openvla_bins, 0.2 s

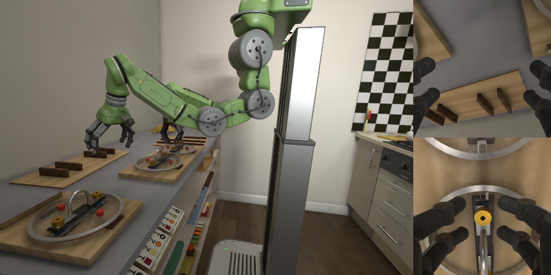R -180 16 1030, -3 98 19, -98 -7 20, 31, tips 18 -24 147, 18 24 147, -18 24 147, -18 -23 146. L -325 25 663, -31 87 39, -57 16 -81, 96, tips 18 56 146, 18 -56 146, -18 -55 147, -18 56 147. Base. Camera 344, 3 -98 -22

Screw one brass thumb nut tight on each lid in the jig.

126 129 128 128 128 127 64 128 128 128 128 128 128 128 128 128 128 128 128 126 129 128 128 128 128 194 128 128 128 128 128 128 128 128 128 128 128 128 109 126 128
